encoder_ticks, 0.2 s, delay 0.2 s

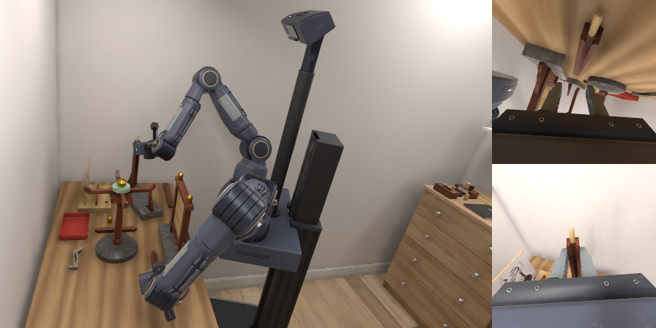R joints -19 50 4 109 -105 82 -35, 544 -200 244, 62 -70 -34, -75 -66 0, 19. L joints 76 50 22 107 18 56 -135, 304 308 72, 21 -85 -48, 91 35 -23, 41. Torso joints 570. Base. Camera 169 1124 817, -6 -92 -39, -98 -2 20
1834,2614,2097,3289,848,2986,1655,19,2915,2611,2294,3262,2256,2681,506,41,570,0,0,2048

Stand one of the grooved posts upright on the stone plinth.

1837,2618,2095,3279,850,2984,1650,0,2915,2612,2294,3262,2256,2681,507,41,570,0,0,2048
